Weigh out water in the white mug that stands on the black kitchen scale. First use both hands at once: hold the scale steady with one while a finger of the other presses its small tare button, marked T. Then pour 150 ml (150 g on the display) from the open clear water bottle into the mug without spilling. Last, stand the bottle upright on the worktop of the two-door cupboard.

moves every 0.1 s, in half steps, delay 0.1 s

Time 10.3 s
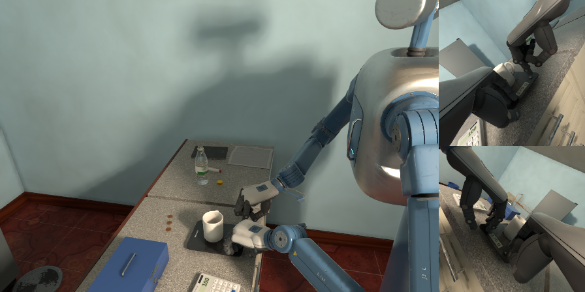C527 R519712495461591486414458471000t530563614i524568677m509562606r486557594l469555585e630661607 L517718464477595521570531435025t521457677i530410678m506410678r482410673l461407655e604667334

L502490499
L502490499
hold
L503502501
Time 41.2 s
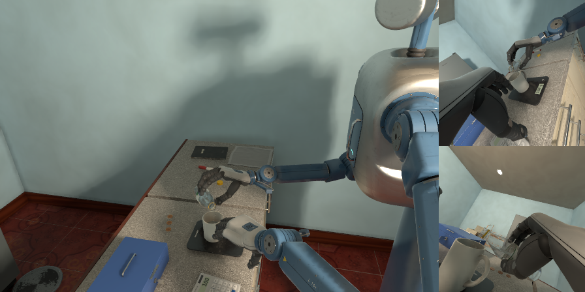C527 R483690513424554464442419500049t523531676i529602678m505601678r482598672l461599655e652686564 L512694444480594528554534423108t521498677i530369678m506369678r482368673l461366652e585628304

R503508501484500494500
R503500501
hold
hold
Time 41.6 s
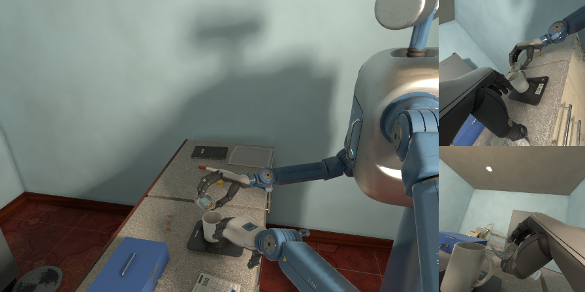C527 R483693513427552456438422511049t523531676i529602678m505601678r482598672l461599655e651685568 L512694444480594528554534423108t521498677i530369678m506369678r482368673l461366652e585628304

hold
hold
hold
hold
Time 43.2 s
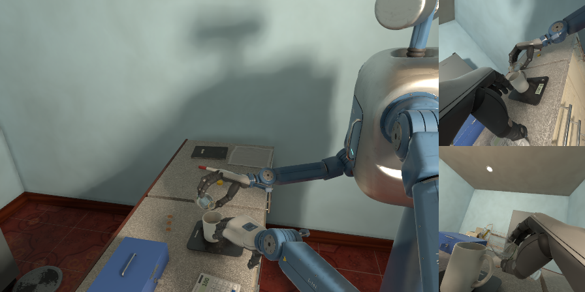C527 R483693513427552457438422510049t523531676i529602678m505601678r482598672l461599655e651685569 L512694444480594528554534423108t521498677i530369678m506369678r482368673l461366652e585628304

hold
hold
hold
hold
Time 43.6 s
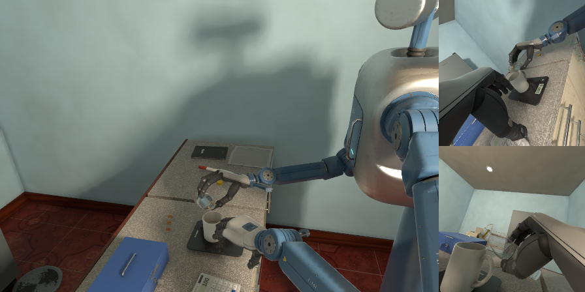C527 R483693513427552457438422510049t523531676i529602678m505601678r482598672l461599655e651685569 L512694444480594528554534423108t521498677i530369678m506369678r482368673l461366652e586628304

hold
hold
hold
hold
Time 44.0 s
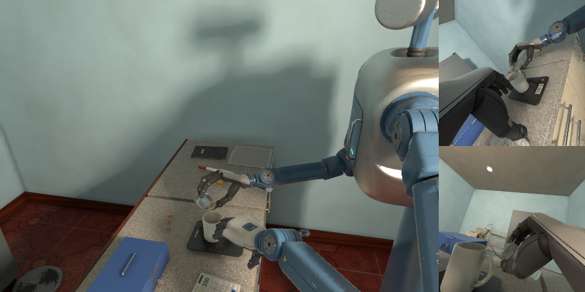C527 R483693513427552457438422510049t523531676i529602678m505601678r482598672l461599655e651685569 L512694444480594528554534423108t521498677i530369678m506369678r482368673l461366652e586628304

hold
hold
Re495498504
hold
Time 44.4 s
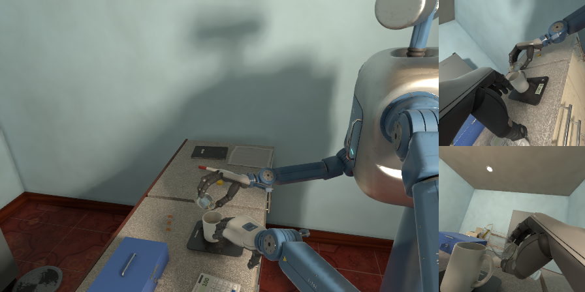C527 R483693513427552457438422510049t523531676i529602678m505601678r482598672l461599655e651685569 L512694444480594528554534423108t521498677i530369678m506369678r482368673l461366652e586628304

hold
R504498500
hold
R503496501500500500500e495502504
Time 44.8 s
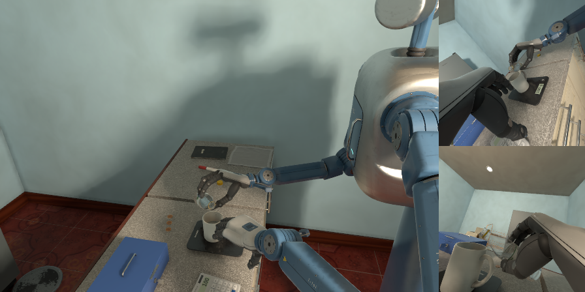C527 R483693513427552457438422510049t523531676i529602678m505601678r482598672l461599655e651684569 L512694444480594528554534423108t521498677i530369678m506369678r482368673l461366652e586628304

R501492506492500497500e492500511
R499488512481502494500e494498516
R499484521473506491500e499500507
R499480530466510490500e504504494
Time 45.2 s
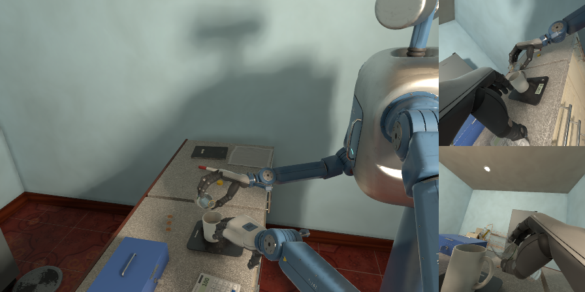C527 R483692513427551454437424514049t523531676i529602678m505601678r482598672l461599655e651684570 L512694443480594528554535423108t521498677i530369678m506369678r482368673l461366652e586628304

R498476546457516490500e514514469
R496470564446520490500e522518445
R495470582441526493500
R494468598440532496500
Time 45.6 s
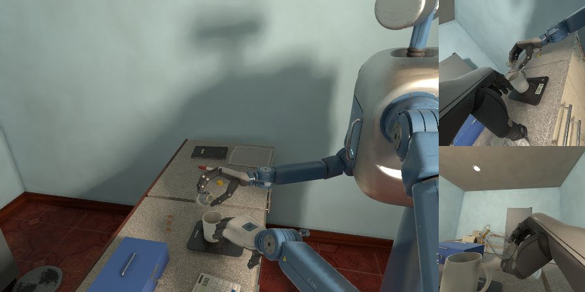C527 R482690516427547451436428526049t523531676i529602678m505601678r482598672l461599655e652685569 L512694444480594528554534423108t521498677i530369678m506369678r482368673l461366652e585628304

R495468605442534499500
R498476597453534503500
R498482579464528504500
R496486571469526504500
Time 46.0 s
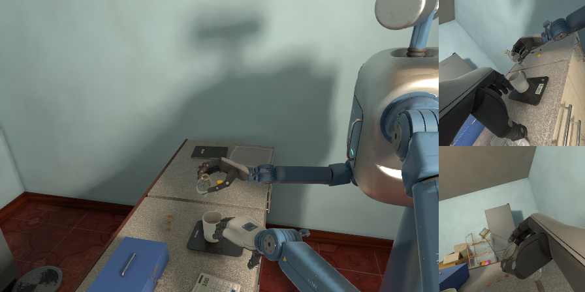C527 R480684534418531452443444560049t523531676i529602678m505601678r482598672l461599655e657689551 L512694444480594528554535423108t521498677i530369678m506369678r482368673l461366652e585628304

R495488578470526503500
R495492580470526503500
R495494587469526504500
R494496592468526502500
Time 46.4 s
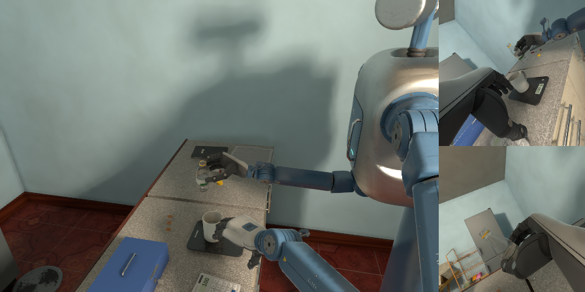C527 R479682550410520460456458579049t523531676i529602678m505601678r482599672l461599655e655691536 L512694444480594528554534423108t521498677i530369678m506369678r482368673l461366652e585628304

R492502597468526502500
R492506602470524503500
R492512604470524503500
R491512605470524503500
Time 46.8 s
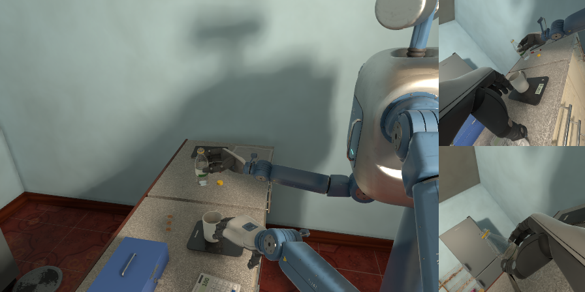C527 R477683569405511472470477592049t523531676i529602678m505601678r482599672l461599655e649692527 L512694443480594528554534423108t521498677i530369678m506369678r482368673l461366652e585628304

R492522593472522502500e453500490
R495530580478520500500e458500496
R498538555487514500500e465498488
R500542527491508500500e471498476
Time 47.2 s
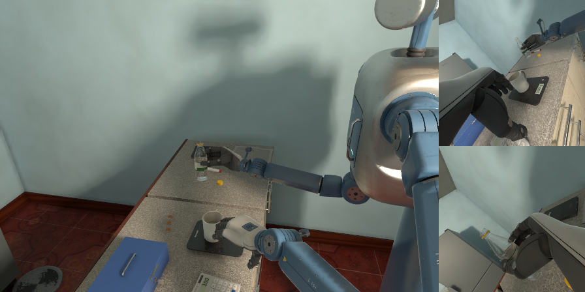C527 R475687589401505484483494598049t522531676i529602678m505601678r482599672l461599655e641692526 L512694444480594528554534423108t521498677i530369678m506369678r482368673l461366652e586628304

R501538506
R501524502t502525494m500492497
R500512500
R501508502
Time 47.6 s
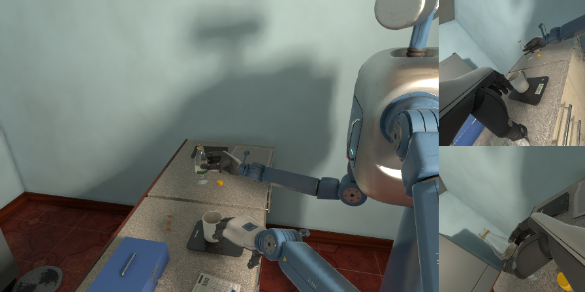C527 R474695592401504486486498599048t522531676i529601678m505601678r482599672l461599655e637692522 L512694444480594528554534423108t521498677i530369678m506369678r482368673l461366652e586628304

R504506503
hold
hold
hold
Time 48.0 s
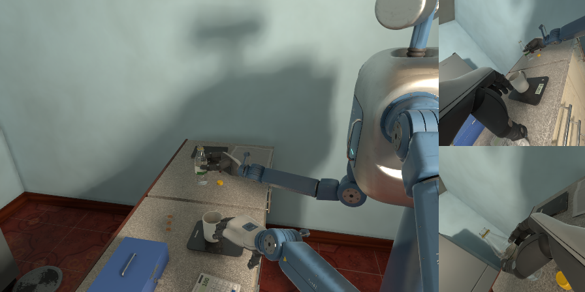C527 R474696592401505487487498599048t524532676i529601678m505601678r482598672l461599655e636692521 L512694443480594528554535423108t521498677i530369678m506369678r482368673l461366652e586628304

Rt500515497i500492499m500496499r500499500
R503500501t500503500i500499500m500499500r500499500
Rt500499500i500501500m500501500r500501500l500501500
R505498502
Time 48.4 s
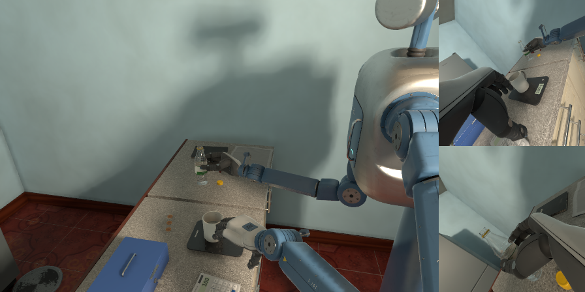C527 R474696592401505487487498599049t525531676i529602678m505601678r482598672l461599655e636692521 L512694443480594528554534423108t521498677i530369678m506369678r482368673l461366652e585628304

Rt499500500i500501500m500501500r500502500l500502500
R505496502m500501500r500502500l500502500
R507496501t499498500i500504500m500504500r500504500l500505500e505500511
R512496503t498494500i500508500m500509500r500511500l500511500e511502514
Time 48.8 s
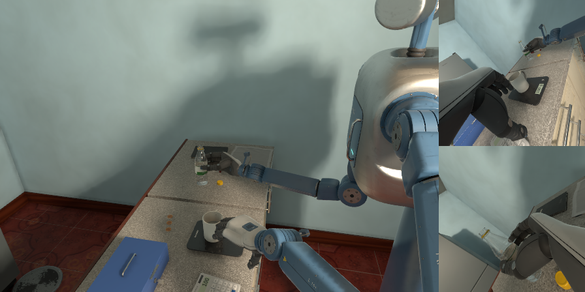C527 R475696592401505487487498599055t524527677i529604678m505603678r482600672l461601655e637692521 L512694444480594528554534423108t521498677i530369678m506369678r482368673l461366652e585628304

R525498506t498490500i500512500m500512500r500513500l500516500e523502515
R539498508t497487499i500511500m500511500r500514500l500516500e537502517
R558496510t498487499i500510500m500510500r500512500e558500523
R571490510t499490500i500510500m501510500r500512500l501508500e572498525
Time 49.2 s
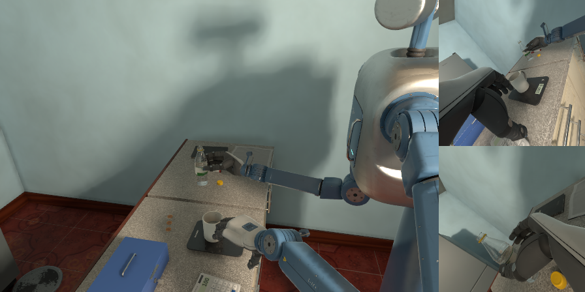C527 R479696593401505487487498599076t522518677i530616678m505615678r482614672l461617655e642692524 L512694444480594528554534423108t521498677i530369678m506369678r482368673l461366652e585628304

R579486513i500506500e580494528
R579480511e579490526
R574476511m500501500e573488522
R564478509t500501500l499501500
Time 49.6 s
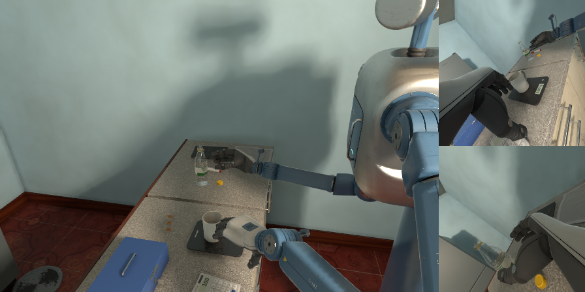C527 R494693595401505487487498599095t521508677i530625678m506625678r482625672l462625655e659691530 L512694444480594528554535423108t521498677i530369678m506369678r482368673l461366652e585628304

R539484508l499502500
R515494504
Rl500502500
hold
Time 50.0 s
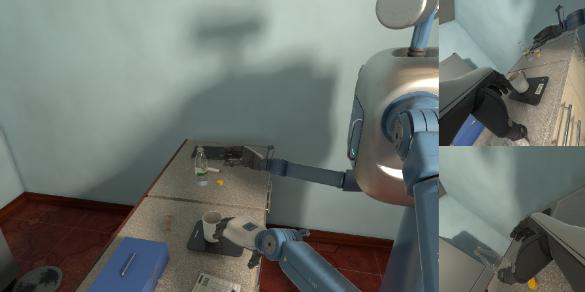C527 R502690596401505487487498599095t521508677i530625678m506625678r482625672l461627655e668689533 L512694444480594528554535423108t521498677i530369678m506369678r482368673l461366652e585628304

hold
hold
hold
hold
